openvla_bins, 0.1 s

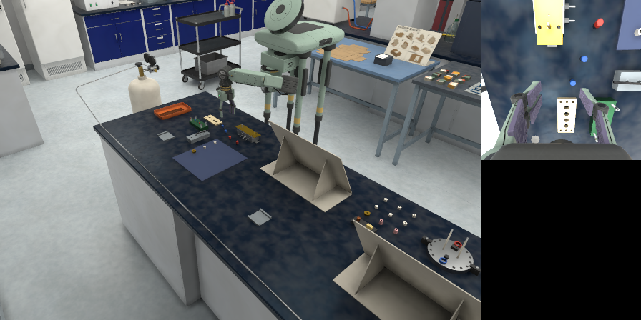R -81 -282 2067, 1 83 56, -77 36 -52, 68. Base. Camera 1027, 0 -83 -56

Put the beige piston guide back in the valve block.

112 121 140 128 128 128 145 128 128 128
